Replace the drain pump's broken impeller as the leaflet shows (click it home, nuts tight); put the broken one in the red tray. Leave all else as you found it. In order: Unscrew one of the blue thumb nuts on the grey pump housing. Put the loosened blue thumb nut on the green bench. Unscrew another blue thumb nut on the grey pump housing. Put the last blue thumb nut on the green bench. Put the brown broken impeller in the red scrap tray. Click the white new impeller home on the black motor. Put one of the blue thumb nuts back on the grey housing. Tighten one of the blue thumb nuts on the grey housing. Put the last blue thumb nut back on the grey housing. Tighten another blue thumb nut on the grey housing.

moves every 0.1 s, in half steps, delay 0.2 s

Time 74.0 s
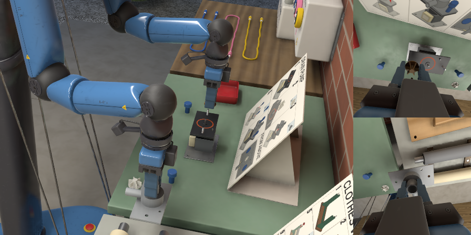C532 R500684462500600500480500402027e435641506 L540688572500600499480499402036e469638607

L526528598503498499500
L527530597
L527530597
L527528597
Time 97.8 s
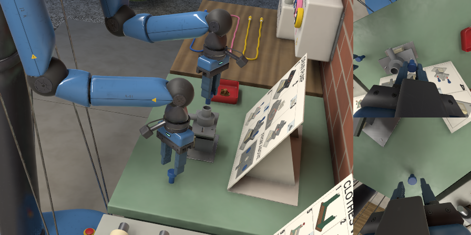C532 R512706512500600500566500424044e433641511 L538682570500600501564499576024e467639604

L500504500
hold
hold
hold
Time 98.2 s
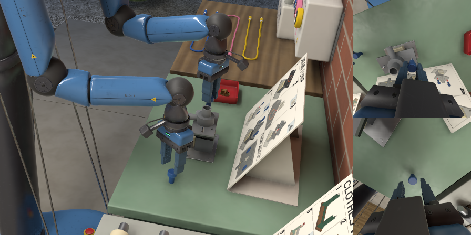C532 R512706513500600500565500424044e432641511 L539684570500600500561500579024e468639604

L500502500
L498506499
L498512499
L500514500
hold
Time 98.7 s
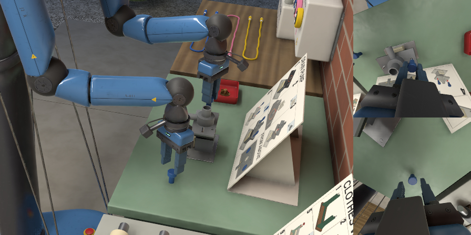C532 R512706512500600500565500424044e432641511 L539685570500600500561500579024e467639604

L500502500
hold
hold
L500506500500504500500
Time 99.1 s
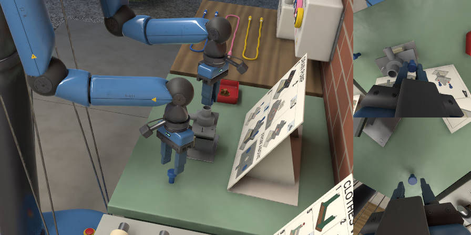C532 R512706512500600500565500424044e432641511 L539687570500600500562500579024e467639604

L500512500500514500500
L500510500500554500500
L500504500500596500500
L500502500500614500500
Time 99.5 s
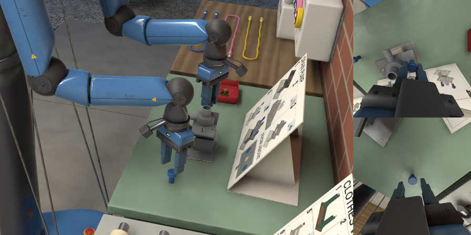C532 R512706512500600500565500424044e432641511 L539688570500600500570500572024e467639604

L500502500500616500500
L498502499500616500500
L498502499500616500500
L498500499500618500500
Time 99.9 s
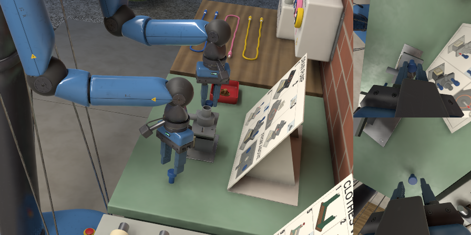C532 R512706513500600500565500424044e432641511 L539688570501600500600499494024e467639604

L498500499500616500500
L498500499500616500500
L498500499500616500500
L498500499500616500500
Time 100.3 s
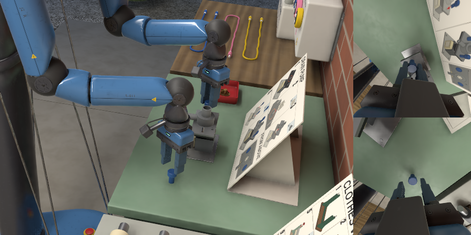C532 R512706513500600500565500424044e432641511 L539688570501600500558499418024e467640604

L498500499500618500500
R498500499 L497500501500616500500
L497500501500616500500
L497500501500616500500
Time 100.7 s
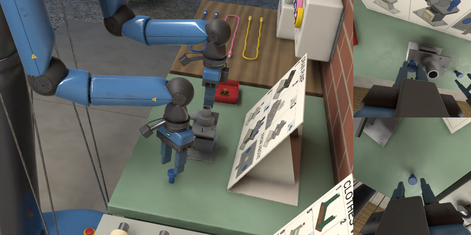C532 R512706513500600500565500424044e432641511 L539688570500600499472500404024e467640604

L497500501500618500500
L497500501500616500500
L497500501500616500500
L500500500500616500500
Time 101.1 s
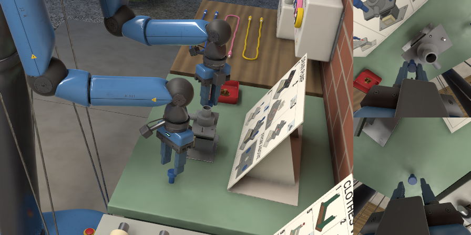C532 R512706512500600500565500424044e432641511 L539688570500600499407500462024e467639604

L500500500500616500500
L499500502500616500500
L499500502500616500500
L500500500500618500500
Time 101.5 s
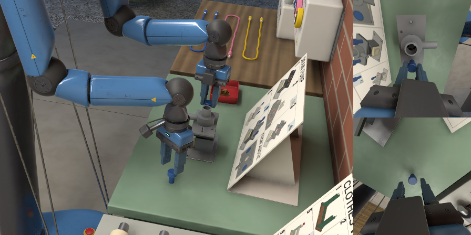C532 R512706512500600500565500424044e432641511 L539688570500600500412500548024e467639604

L500500500500616500500
L500500500500616500500
L500500500500608500500
L500500500500566500500
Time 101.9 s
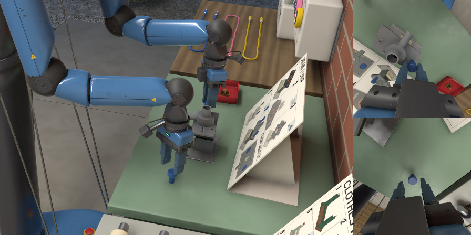C532 R512706512500600500565500424044e432641511 L539689570499600500483500599024e467639604

L500500500500522500500
L499500502500504500500
hold
L500500500500500500510
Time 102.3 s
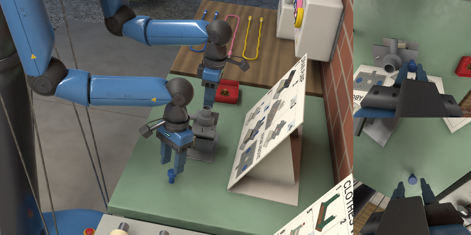C532 R512706512500600500565500424044e432641511 L539689570500600500524500597024e467639604

L499500502500496500509
L499500502500484500500
L497500501500444500500
L498500499500404500500
L500498500500388500500
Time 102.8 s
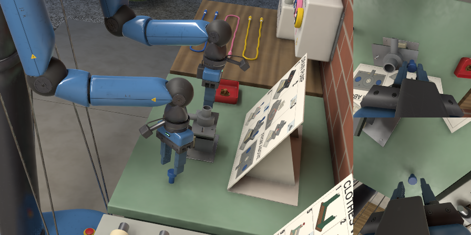C532 R512706512500600500565500424044e432641511 L539689570500600500519500598034e467639604

L500498500500384500500
L500500500500382500500
L500500500500384500500
L500500500500384500500
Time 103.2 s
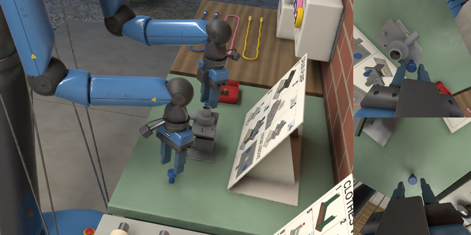C532 R512706512500600500565500424044e432641511 L538689570499600500442500581033e467639604

L500498500500384500500
L500498500500384500500
L500500500500384500500
L500500500500384500500
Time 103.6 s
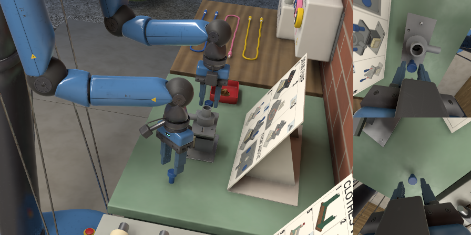C532 R512706512500600500565500424044e432641511 L538689570500600499400500505033e467639604

L500500500500384500500
L500500500500384500500
L498500499500382500500
L498498499500382500500
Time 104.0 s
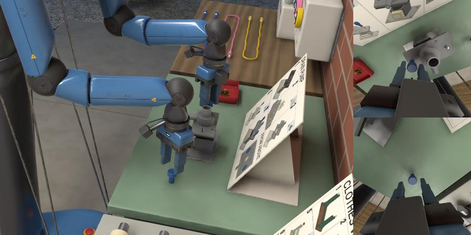C532 R512706512500600500565500424044e432641511 L539689570500600500434500425033e467639604

L500498500500384500500
L500500500500384500500
L499500502500384500500
L500500500500384500500
